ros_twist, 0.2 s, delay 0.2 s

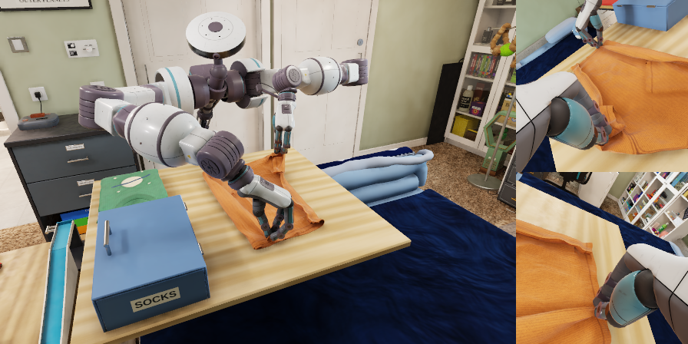R 921 -228 893, 0 -1 -100, 59 81 -1, 0, tips 19 49 153, 28 61 154, 7 63 153. L 598 20 948, -10 -8 -99, -90 43 5, 0, tips 19 -52 154, 29 -61 154, 6 -64 155. Base. Camera 1467 -595 1407, -76 46 -46, 53 85 -2

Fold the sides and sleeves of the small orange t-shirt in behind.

right_twist: {linear: {x: 0.001, y: 0.026, z: -0.007}, angular: {x: -0.08, y: 0.06, z: 0.01}}
right_gripper: {position: 0.000}
right_thumb: {thumb_x: 0.000, thumb_y: 0.000, thumb_z: 0.000}
right_index: {index_x: 0.000, index_y: 0.000, index_z: 0.000}
right_middle: {middle_x: 0.000, middle_y: 0.000, middle_z: 0.000}
left_twist: {linear: {x: 0.000, y: 0.000, z: 0.000}, angular: {x: 0.00, y: 0.00, z: 0.00}}
left_gripper: {position: 0.000}
left_thumb: {thumb_x: 0.000, thumb_y: 0.000, thumb_z: 0.000}
left_index: {index_x: 0.000, index_y: 0.000, index_z: 0.000}
left_middle: {middle_x: 0.000, middle_y: 0.000, middle_z: 0.000}
cmd_vel: {linear: {x: 0.000, y: 0.000}, angular: {z: 0.00}}
